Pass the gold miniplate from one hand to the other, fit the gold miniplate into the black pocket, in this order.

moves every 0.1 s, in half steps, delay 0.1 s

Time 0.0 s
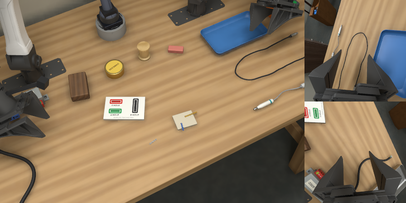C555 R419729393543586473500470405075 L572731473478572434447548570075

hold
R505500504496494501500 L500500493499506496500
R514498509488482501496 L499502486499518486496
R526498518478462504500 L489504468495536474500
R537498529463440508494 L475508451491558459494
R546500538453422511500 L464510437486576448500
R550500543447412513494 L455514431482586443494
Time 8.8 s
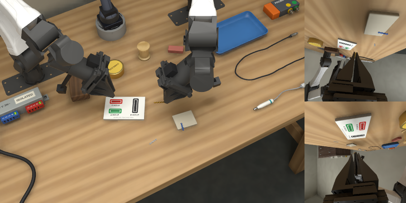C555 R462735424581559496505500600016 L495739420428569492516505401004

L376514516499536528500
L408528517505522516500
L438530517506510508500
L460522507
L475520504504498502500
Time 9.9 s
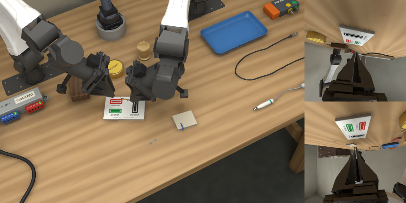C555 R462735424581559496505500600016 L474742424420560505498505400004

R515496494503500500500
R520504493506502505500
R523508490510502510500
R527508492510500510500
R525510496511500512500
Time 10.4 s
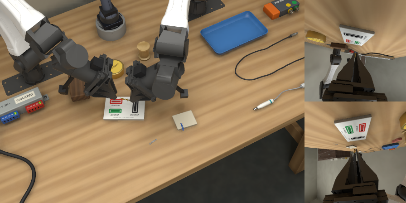C555 R464737424579561498505497600016 L474742424420560505498506400004

R521510501510498510500
R516508505510498507500
hold
hold
hold
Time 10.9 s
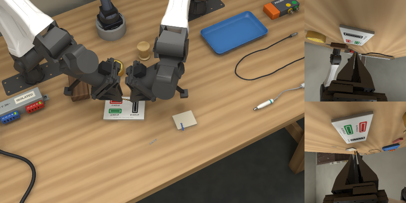C555 R467739423576565502504493600016 L474742424420560505498506400004

hold
R506496505504500502497
R506496505504498502496
hold
R505496504504500502497
hold
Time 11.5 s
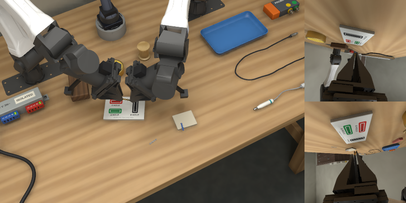C555 R467739424576565502504492600012 L474742424420560505498506400004

R504496505503500500497
hold
hold
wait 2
L496512505506500501511
hold
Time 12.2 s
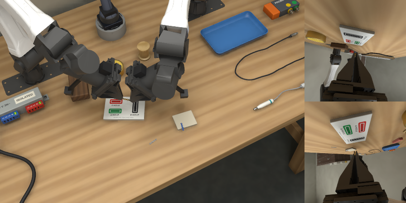C555 R467739424576565502504492600004 L474742424420560505498506400004

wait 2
L510502507502500503500
R504498502 L536484508501500504500
R504498502505504504500 L571472514498498501500
R507496500509510508500 L609464525499494496500
R510496500517524520500 L635456536498488491504
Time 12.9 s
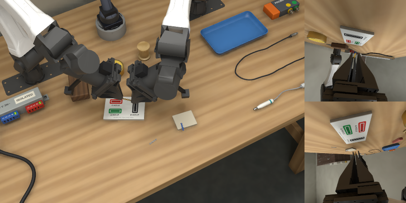C555 R467739424576565502504492600004 L477742423420560505498506400015

R516496501527542529500 L641448546498486487500
R516498505536560538500 L635448556498484481505
R513502508541572544500 L629448560501482479500
R507508510541582547500 L620454562503482478504
R502510509537586549500 L609456561504482479500
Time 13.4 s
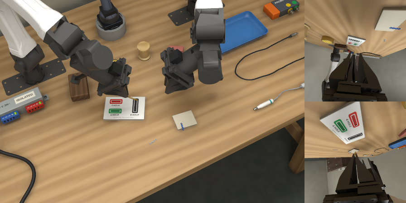C555 R472737424568574498524481595004 L502735428424564495511505401024

R498512511532590546500 L594462557504486482505
R496512511527592545500 L575468549504490485500
R496514511520592543500 L555474539503494488504
R498514507513592540500 L536482528500496490500
R499516506505592536500
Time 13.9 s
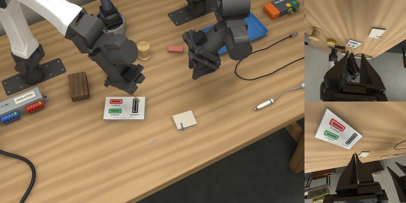C555 R475738426545588487567476570004 L519728435431571487523505403037

R498518504497592532500 L512490513
R497520502489590528500
R494522499484590525500
R495522494477584520500
R492522489474578515500 L506494511
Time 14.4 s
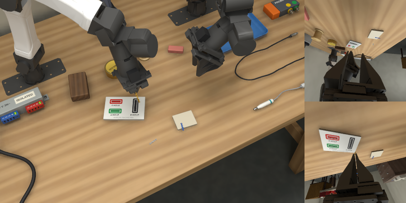C555 R477741428520594472594489532004 L521727436432572487524504403037

R492518486473568511500
R494514485475556507500
R495508486480542503500
R498502487483530500500
hold
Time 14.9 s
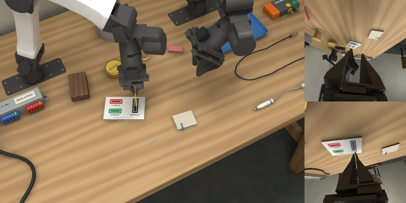C555 R477744428501590457600497497004 L521727436432572487524504403037

R500500493
R501500494494508502500
hold
hold
hold
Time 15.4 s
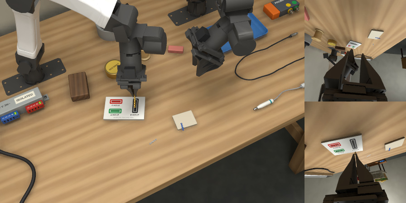C555 R476744427499589454599496490004 L521727436432572487524504403037

hold
R504502499500498497500
R502502499502496493500
R502508499
R500514500
R501510502502496493500
hold
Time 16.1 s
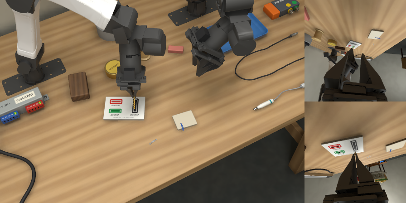C555 R475746427498589454599496490004 L521727436432572487524504403037

R506498498
hold
hold
hold
hold
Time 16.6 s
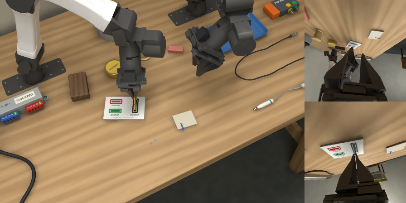C555 R476747427500589454599495491004 L521727436432572487524504403037

R503494500498500494500
R506498501495502494500
R504512505495502496500
R500526507496502501500
R500532507
R500534510
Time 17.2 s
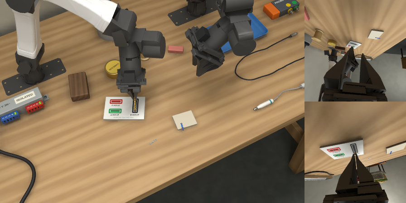C555 R476748427500589454599495490004 L521727436432572487524504403037

R500538510
R499542508
R495544506501502504500
R492542503
R492536503501502504509
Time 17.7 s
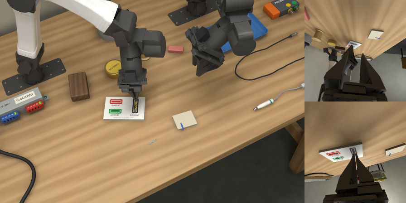C555 R477751428501588452599493491004 L521727436432572487524504403037

R494528502
hold
R496520501501502504509
hold
hold
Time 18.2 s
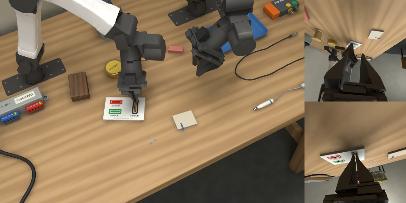C555 R476754428500588452599494490004 L521727436432572487524504403037

R496516498506506501500
R496514495509508498500
R495514496509510498500
R496514498
R496514498509508498509
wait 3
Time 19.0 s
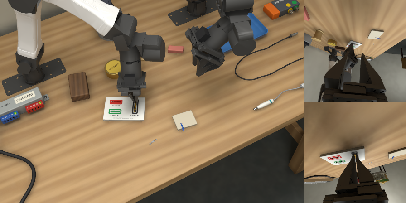C555 R476754428500589455599494488004 L521727436432572487524504403037

hold
R494512492500502503500
R493510488496498505500
R492508486495498506500
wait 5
R492508486494500505500
hold
R491508484
hold
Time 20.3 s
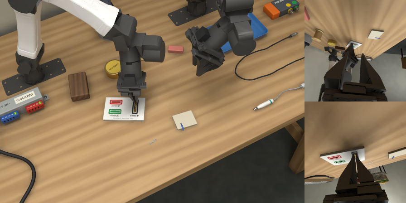C555 R476754428500589455599494489004 L521727436432572487524504403037

hold
hold
hold
R493510490496500505510
R493510490496500505509
hold
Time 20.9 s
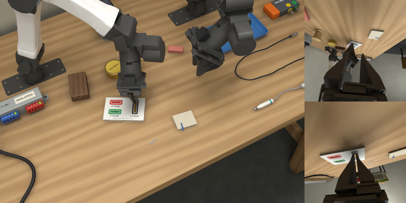C555 R476753427500589454599494489014 L521727436432572487524504403037

hold
R496496491497500502500
R500468493496500498500
R493438498496502495500
R480410507
R459392516495500494509
R427400526496500498500
